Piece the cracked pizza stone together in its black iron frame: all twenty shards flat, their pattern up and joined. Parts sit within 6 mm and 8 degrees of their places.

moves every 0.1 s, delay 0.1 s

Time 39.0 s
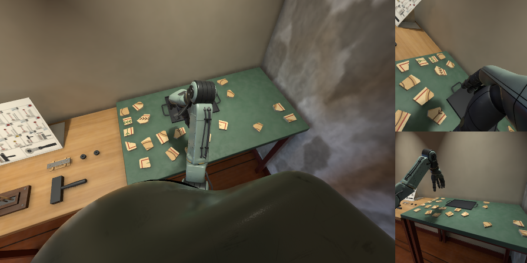C558 R483659370500600500437500578115t519487648i527625649m505626650r484626645e499659287

hold
Rm500498500
Ri497500500m500477498r500488501
Ri495500500m501448482r500451492
Ri493500499m502436455r502430465
Rm502454450r503441438
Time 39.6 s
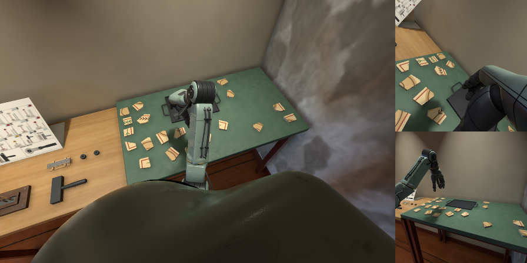C558 R483659370500600500437500578098t519487648i523624649m506585640r483592643e499659287

Rm502480465r504473445
hold
Rm500498492r500500491
Ri500501500m500500494
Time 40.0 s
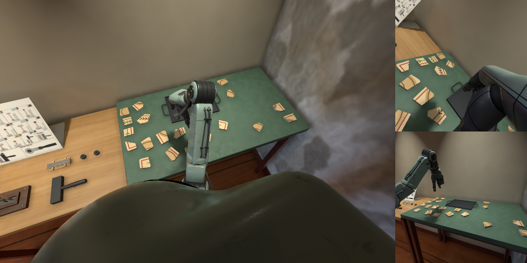C558 R483659370500600500437500578080t520487647i520621650m508552595r487549581e499659287

R495504496500501500500t500503501i500497500
R487511490500504500500t500507501i500494500
R478519484500507500500t500510501i500491500
R470525478500508500500t500511500i500490500
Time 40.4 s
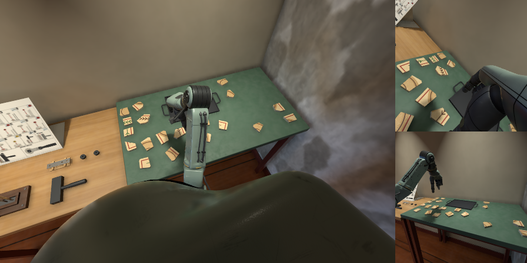C558 R478662367500600500441500581073t520492649i520616650m508553590r487549580e497661283

R465529474500509500500t500510500i500490500
R463532473501510500500t500510500i500495500
R462533472501511500500t500505500i500495500
R462533472500511500500t500505500i500496500
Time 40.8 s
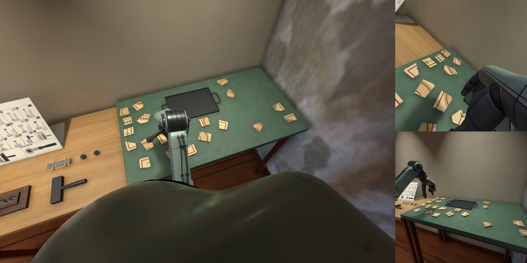C558 R463676356500600500454500589055t520505649i520605650m508553590r487549580e492666264

R462533472500510501500t500504500
R463532473501510501500t499500500i500499500
R465530474501510500500t500511500i500489500m500500498r500500498
R467528476500509501500t500502500i499500500m500500499r500499500
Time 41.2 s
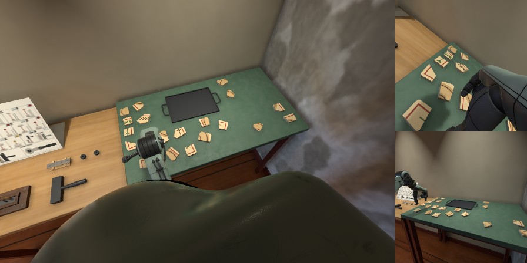C558 R446690344501600500469500595050t519508649i520601650m508553590r487549580e494668247

R472524480500507501500t500508500i500493500m500500499r500500499
R479518485500505501500t500497500i500506500m500500501r500500501
R487511490500503501500
R495505496
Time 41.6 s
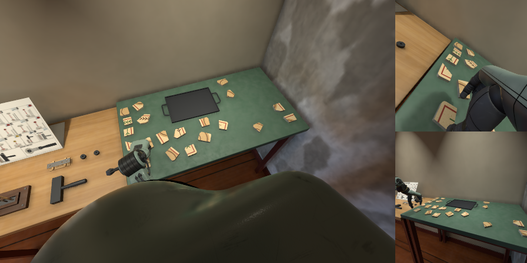C558 R435700335500600501479499598043t519514649i520598650m508553589r487548579e497668242

hold
R501500501499500500500
hold
hold
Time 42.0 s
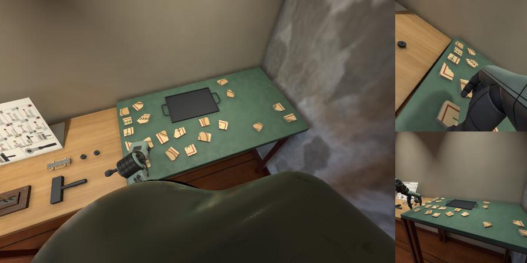C558 R435701335500600500480500598047t519511649i520602650m508553589r487548580e497668242

hold
R499501500
R499503500
R500504500
R500505500
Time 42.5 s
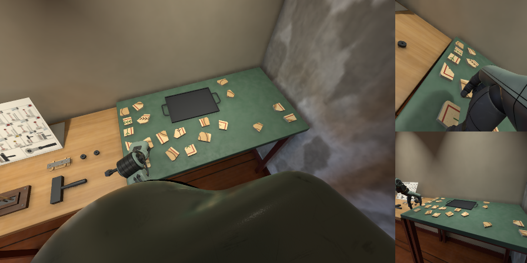C558 R434701335500600500480500598047t519511649i520602650m508553589r487548580e497668243

R500506501
R500506501
R500505500
R500505500
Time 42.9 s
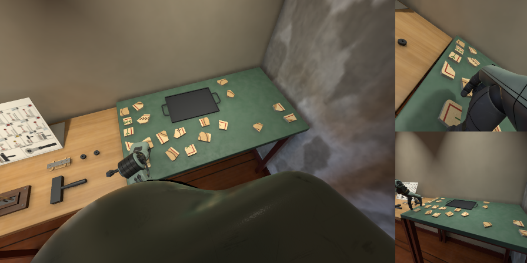C558 R434704335500600500480500598047t519511649i520602650m508553589r487548580e497668242

R500505501
R500505501
R500505500500501500500
R500505499
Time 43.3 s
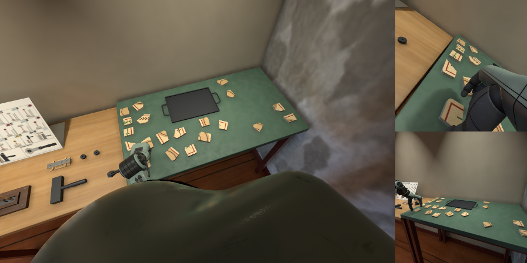C558 R434706336500600500480500598047t519511649i520602650m508553589r487548580e498668242

R500505500
R500505500
R500505500
R500504500
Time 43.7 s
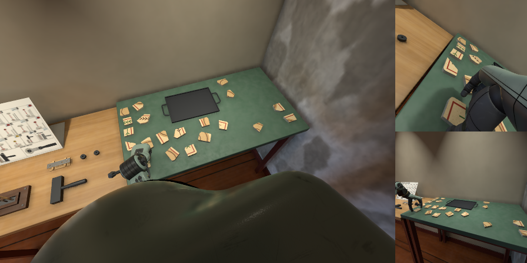C558 R434708336500600500480500598047t519511649i520602650m508553589r487548580e498668241

R501503500
hold
R500501500
R500502500
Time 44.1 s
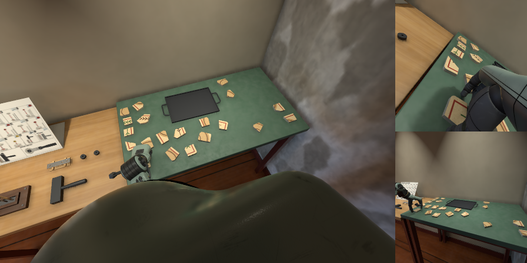C558 R435710336500600500480500598047t519511649i520602650m508553589r487548580e498668241

hold
R500501500
R500502500
hold
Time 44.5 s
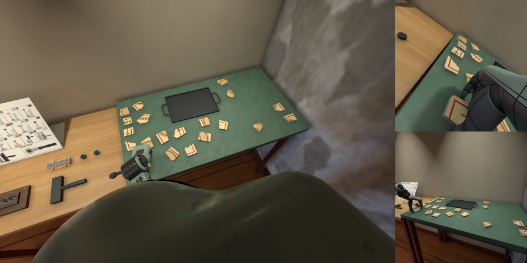C558 R434710336500600500480500598047t519511649i520602650m508553589r487548580e498668241

R500502500
hold
R500502500
hold
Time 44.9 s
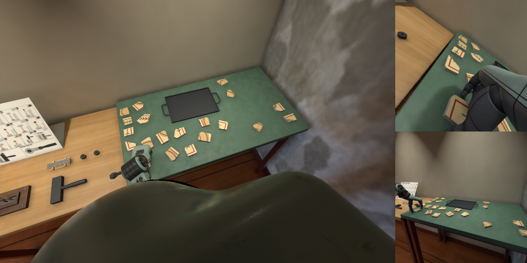C558 R434711336500600500480500598047t519511649i520601650m508553589r487548580e498668241

R500503499
hold
R500500500500500500500
Rt500499500
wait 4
R500499500t500502500i500499500
Rt500506500i500495500
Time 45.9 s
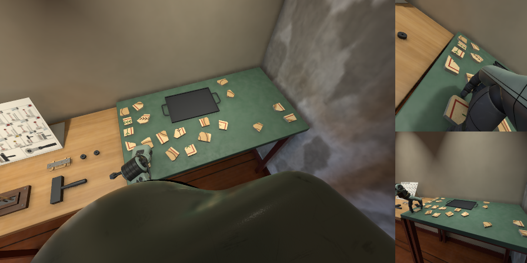C558 R434711336500600500480500598047t519511649i520602650m508553589r487548580e498668241

R500499499t500509500i500492500
Rt500511500i500490500
Rt500511500i500489500
Rt500499500i500498500
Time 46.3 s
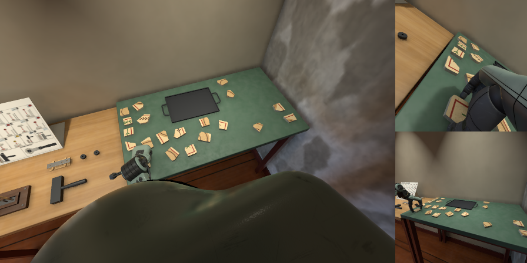C558 R434711335500600500480500598035t519519649i520594650m508553589r487548580e499668241

Rt500502499i500496499m500500499r500500499
Rt501506499i501492499m500500496r500500496
Rt501509499i501491499
Rt501511499i501490499m500500496r500500496
Ri501490499m500500496r500500497
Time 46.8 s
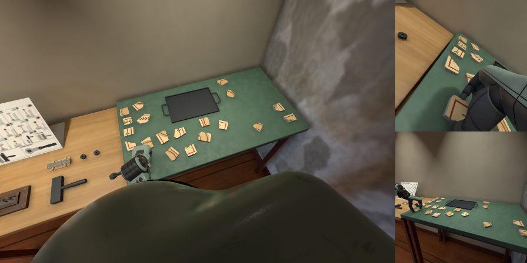C558 R434711335500600500480500598031t520521649i520590650m508553586r487549576e499668241

Rm500500496r500500497
R500498500i501489498m500500496r500500497
R500491500m500500496r500501497
R500484500
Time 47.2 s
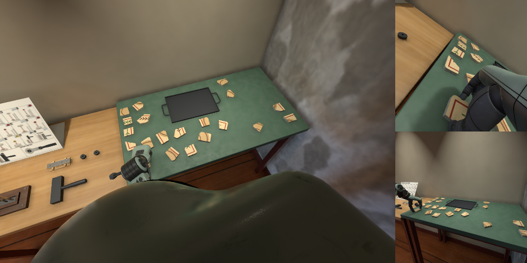C558 R434711335500600500480500598030t520522649i520590650m508553581r487549573e499668241

R500482501i501490499m500500497r500501497
R500483500
R499489500t500511498m500501497r500501498
hold
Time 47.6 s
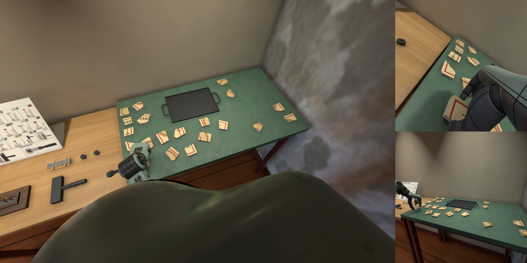C558 R435703335500600500481500598030t520522649i520590650m508553577r487550569e498668242

Rr499502499
hold
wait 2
B500500499
R499500499 B500500497
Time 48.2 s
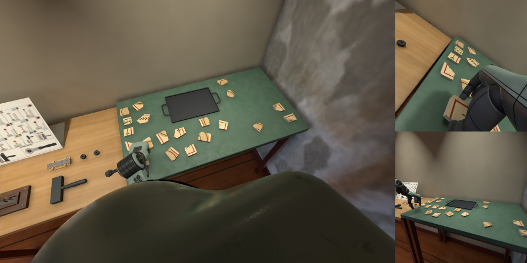C558 R434702335500600500480500598031t519522649i519590650m508554575r486552568e497668242

R499500499500499500500 B500500496
R499500499 B500500496
R498499499 B500500495
R497499498500499500500 B500500493
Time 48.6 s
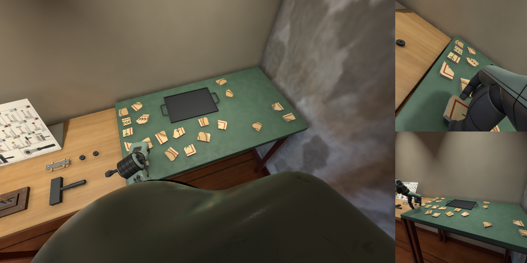C558 R434703335500600500480500598031t519522649i519590650m508554575r486552568e497668242

R496500497 B500500493
R496500497500499500500 B500500492
R495500496 B500500491
R494500496500498500500 B500500490
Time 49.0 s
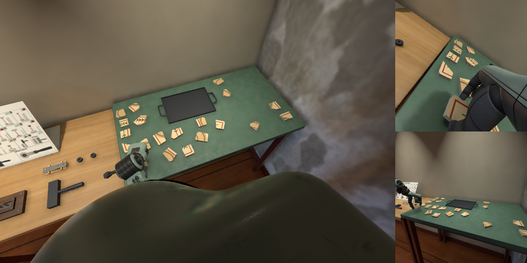C558 R432702334500600500478500598031t519522649i519590650m508554575r486552568e497668242

R494500496 B500500490
R493499495499498500500 B500500489
R492499494499498500500 B500500488
R492500494500498501500 B500500487
